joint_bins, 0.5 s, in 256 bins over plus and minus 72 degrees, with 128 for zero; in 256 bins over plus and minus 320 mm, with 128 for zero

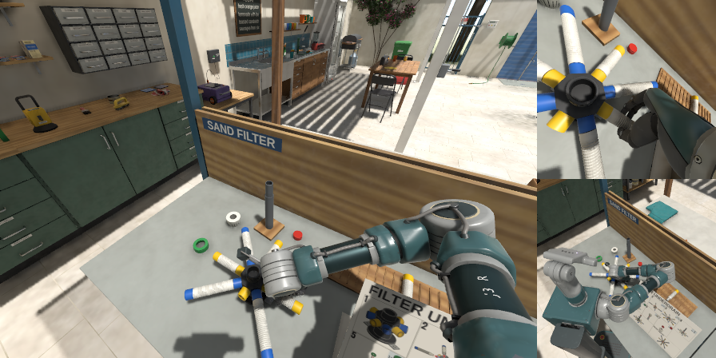R joints 78 40 -109 124 49 -89 132, 398 -91 71, -20 16 -97, 74 -63 -25, 22, tips 14 30 124, 23 66 125, 6 66 125, -10 43 56, -22 42 51. Torso joints 809. Base. Camera 139 -17 684, 79 -11 -61, -14 -99 0

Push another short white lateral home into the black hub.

128 128 128 128 128 128 128 67 127 117 132 129 135 130 128 134 130 128 128 128 128 128 128 128 128 128 128
